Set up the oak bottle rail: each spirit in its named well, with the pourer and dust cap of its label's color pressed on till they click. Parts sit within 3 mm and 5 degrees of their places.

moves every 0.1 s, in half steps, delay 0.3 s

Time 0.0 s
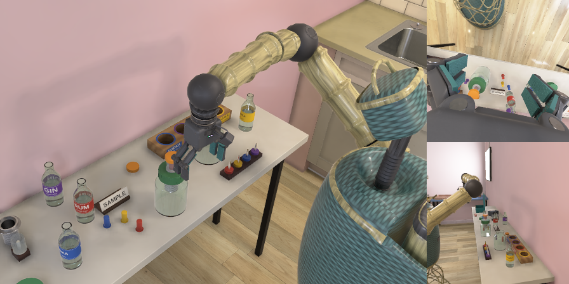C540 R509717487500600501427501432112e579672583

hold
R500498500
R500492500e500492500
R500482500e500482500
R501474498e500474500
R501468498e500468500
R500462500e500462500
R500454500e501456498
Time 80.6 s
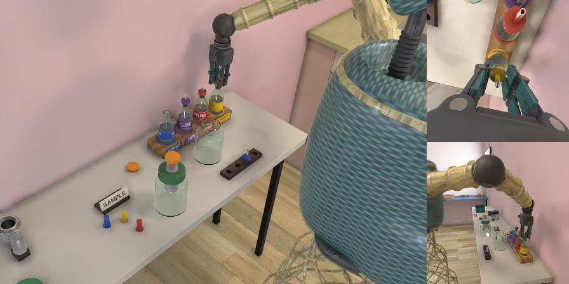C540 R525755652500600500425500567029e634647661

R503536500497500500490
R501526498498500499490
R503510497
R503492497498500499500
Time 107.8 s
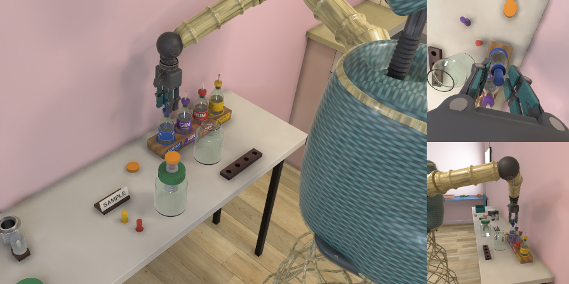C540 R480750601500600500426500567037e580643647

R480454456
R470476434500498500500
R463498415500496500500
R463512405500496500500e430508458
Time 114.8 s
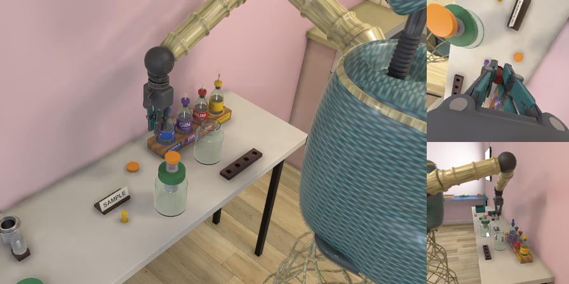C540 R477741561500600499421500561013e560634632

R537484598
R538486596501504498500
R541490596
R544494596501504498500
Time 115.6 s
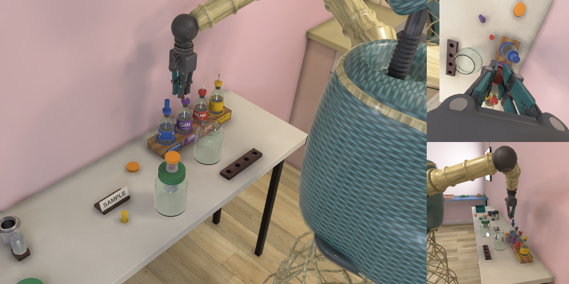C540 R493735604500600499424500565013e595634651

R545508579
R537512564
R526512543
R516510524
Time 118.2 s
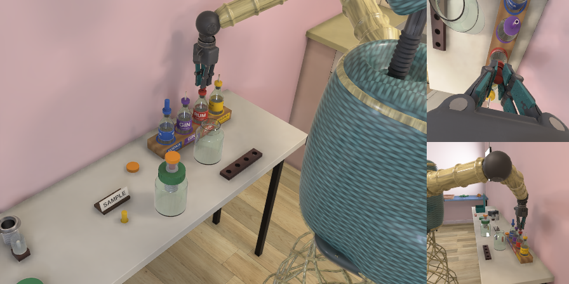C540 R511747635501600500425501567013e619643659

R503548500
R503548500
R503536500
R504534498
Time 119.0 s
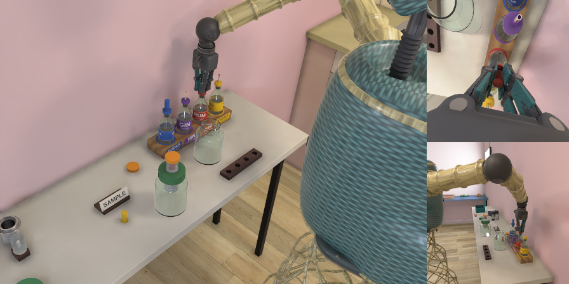C540 R511751635499600501426499567013e617645659

R500468497
R501476496
hold
R498494499
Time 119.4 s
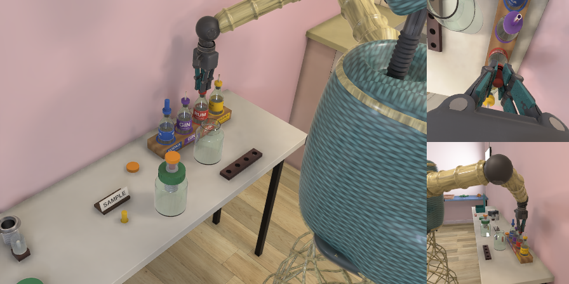C540 R511750635500600500426500567013e619645660

R500496500
hold
hold
hold
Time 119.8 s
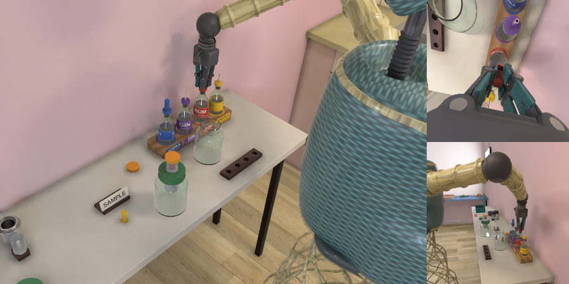C540 R511747635500600500426500567013e619643659

hold
hold
hold
hold
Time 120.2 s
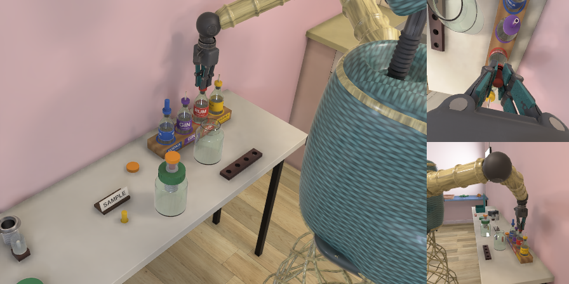C540 R511747635500600500426500567013e619643659

hold
hold
R500512497
R500526497
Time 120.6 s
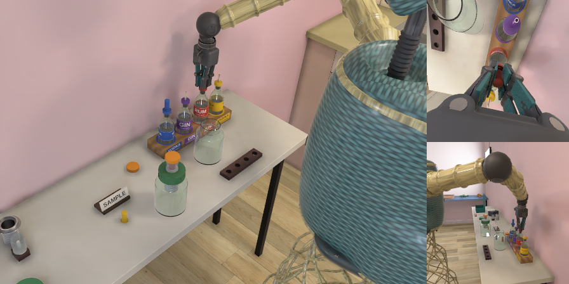C540 R511747635500600500426500567013e619643659

R501526498
R501518498500500500524
hold
R501504498
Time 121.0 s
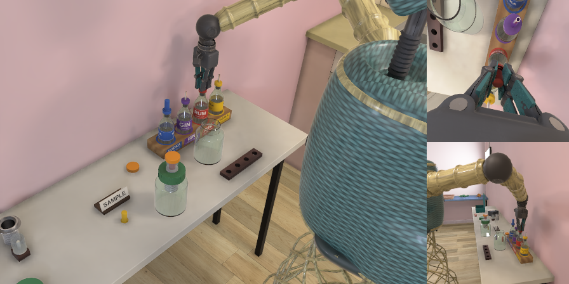C540 R511750635500600500426500567013e618645660

R499502502
R497494500
R500482497
R501470496
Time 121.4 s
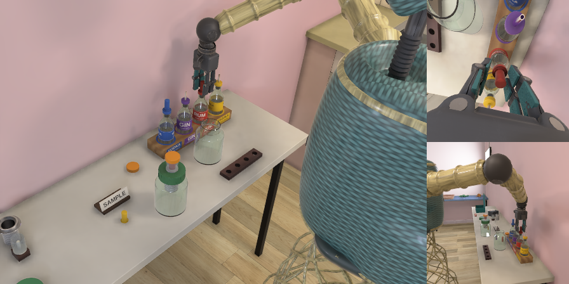C540 R511752635500600500426500567037e618645660

R500448494
R498432487
R492436469
R488452447498504499500
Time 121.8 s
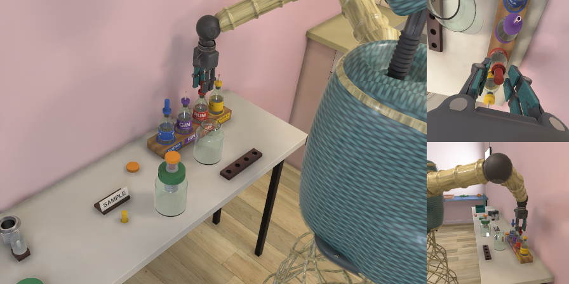C540 R511748635500600500426500567037e619644659

R480478419498506499500
R474502401500508500500e441488486
R474518393500510500500e428496483
R475528394500512500500e425498480
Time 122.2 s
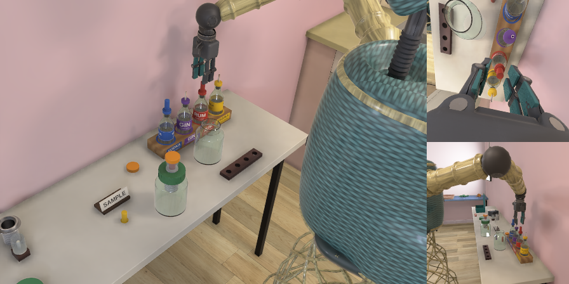C540 R510737631500600500426500568037e619638658

R476542400500512500500
R478556407498512499500
R479566414497512500500
R480574416499510502500
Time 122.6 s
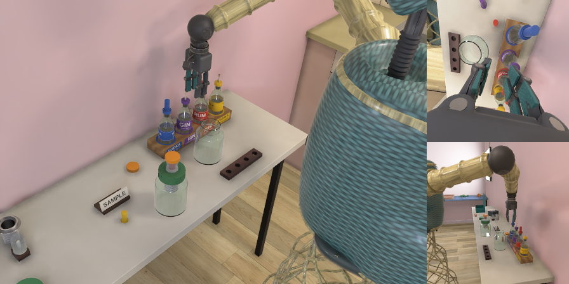C540 R504739607500600501432500573037e604636654

R481576418499508502500
R483578419500508500500e420544470
R481578421500508500500
R480578425499508502500
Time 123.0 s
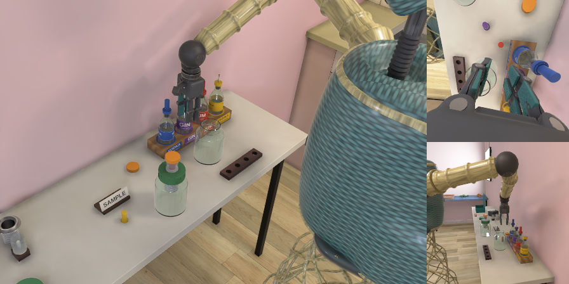C540 R499753587500600500439500579037e585639649

R485574434499506502500
R489564446499504502500
R492546464
R494528479
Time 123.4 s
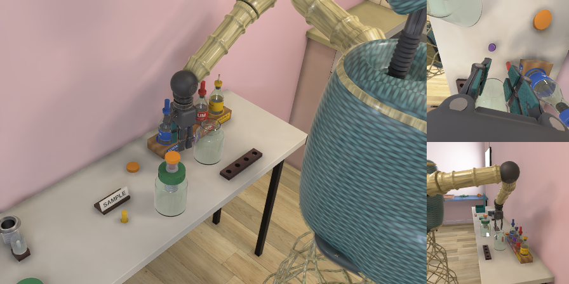C540 R494770570501600500444500583037e567649641

hold
R500502497
hold
R501500498
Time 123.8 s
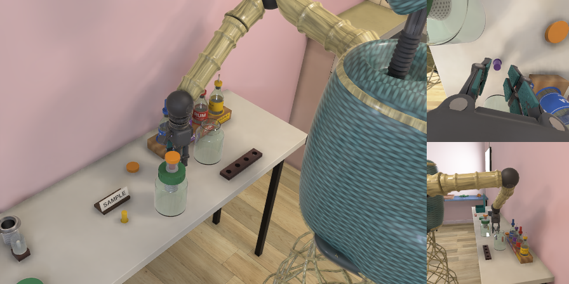C540 R492780562500600500445500584037e558656636

R501502498
R500512500
R500526500
R500538500
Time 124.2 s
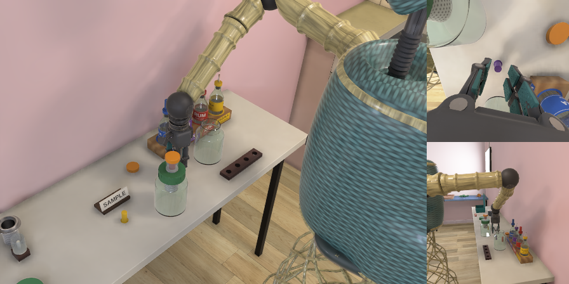C540 R492781561500600500445500584037e558656636

R500544500
R502542501
R502534501
R500520500
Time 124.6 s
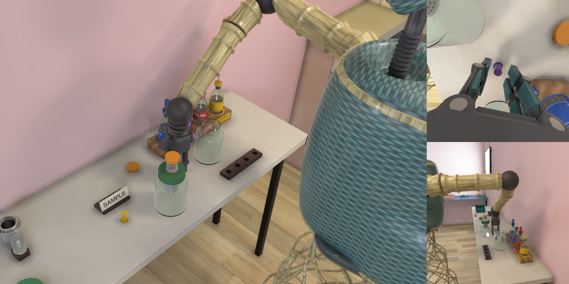C540 R492786561500600500445500584037e557659635

R500512497500500500463
R500506497
R500502500
hold
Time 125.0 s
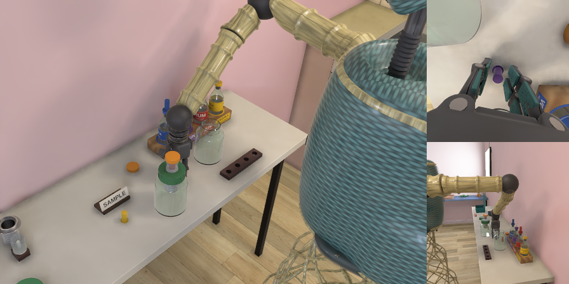C540 R492794562500600500445500584036e555664634

R500500500
hold
hold
R500490500
R500476500
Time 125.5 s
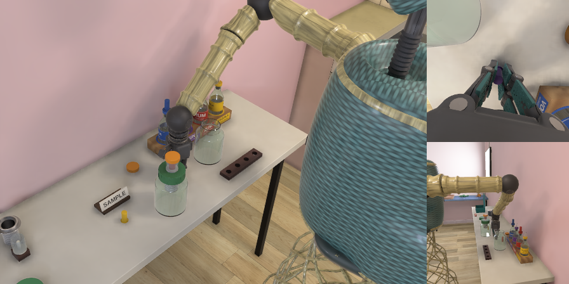C540 R492794561500600500445500584013e555664634

R500454503e515474510
R501434508e522462514
R501416520e533448520
R501404530501498498500e540438521
R503404542501496498500e549440523
